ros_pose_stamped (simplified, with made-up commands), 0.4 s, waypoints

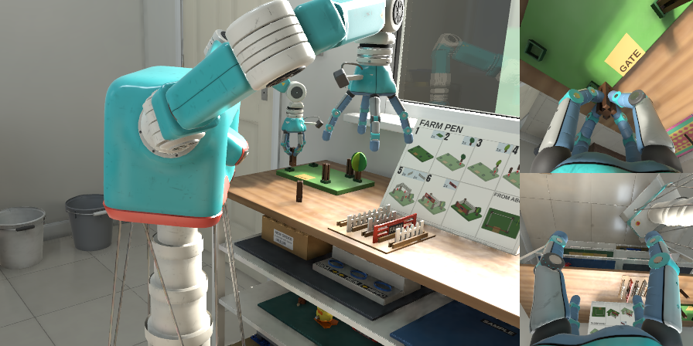R 398 -272 337, 0 0 -100, 0 100 0, 126, tips 0 -73 123, 72 0 123, 0 72 123, -72 0 123. L 294 618 93, 0 -3 -100, 57 -82 3, 11, tips 0 12 122, 13 0 120, 0 -12 122, -12 0 120. Base. Camera 238 -1216 524, -3 96 -27, 100 4 2
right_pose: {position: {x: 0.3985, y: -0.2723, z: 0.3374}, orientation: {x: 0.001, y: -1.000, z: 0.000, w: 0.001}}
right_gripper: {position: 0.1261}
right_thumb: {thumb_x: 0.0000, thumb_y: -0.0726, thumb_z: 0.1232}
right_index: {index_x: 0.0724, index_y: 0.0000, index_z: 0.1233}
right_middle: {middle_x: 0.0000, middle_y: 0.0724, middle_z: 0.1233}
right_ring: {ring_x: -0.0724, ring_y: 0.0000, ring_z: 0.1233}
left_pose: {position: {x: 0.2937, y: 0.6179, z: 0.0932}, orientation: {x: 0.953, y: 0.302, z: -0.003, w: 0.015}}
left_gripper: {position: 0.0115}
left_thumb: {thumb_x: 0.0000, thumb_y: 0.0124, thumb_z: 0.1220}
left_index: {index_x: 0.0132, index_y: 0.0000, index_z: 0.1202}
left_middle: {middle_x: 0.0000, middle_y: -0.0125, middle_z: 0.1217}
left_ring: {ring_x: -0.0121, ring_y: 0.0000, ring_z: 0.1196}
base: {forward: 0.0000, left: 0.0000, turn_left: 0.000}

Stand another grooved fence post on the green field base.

right_pose: {position: {x: 0.3984, y: -0.2725, z: 0.3374}, orientation: {x: 0.001, y: -1.000, z: 0.000, w: 0.001}}
left_pose: {position: {x: 0.2877, y: 0.6456, z: 0.0943}, orientation: {x: 0.936, y: 0.351, z: -0.003, w: 0.016}}
left_gripper: {position: 0.0005}
left_thumb: {thumb_x: 0.0000, thumb_y: -0.0024, thumb_z: 0.1129}
left_index: {index_x: 0.0012, index_y: 0.0010, index_z: 0.1142}
left_middle: {middle_x: -0.0030, middle_y: 0.0075, middle_z: 0.1097}
left_ring: {ring_x: 0.0030, ring_y: 0.0000, ring_z: 0.1113}
